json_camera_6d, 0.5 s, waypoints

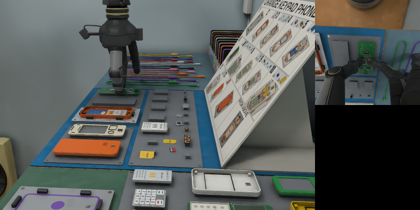R -103 -61 902, 0 93 36, 7 -36 93, 23, tips 0 -25 175, 30 120 161, 0 21 178, -30 119 162. Camera 293, 0 -94 -35
{"arm": {"position": [-0.103, -0.061, 0.902], "rotation": [-0.997, -0.024, 0.070, 0.074, -0.356, 0.932], "gripper": 0.023, "thumb": [0.000, -0.025, 0.175], "index": [0.030, 0.120, 0.161], "middle": [0.000, 0.021, 0.178], "ring": [-0.030, 0.119, 0.162]}}

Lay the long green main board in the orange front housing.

{"arm": {"position": [-0.105, -0.079, 0.886], "rotation": [-0.997, -0.016, 0.072, 0.074, -0.354, 0.932], "gripper": 0.020, "thumb": [0.000, -0.024, 0.175], "index": [0.030, 0.118, 0.163], "middle": [0.000, 0.020, 0.178], "ring": [-0.030, 0.118, 0.162]}}
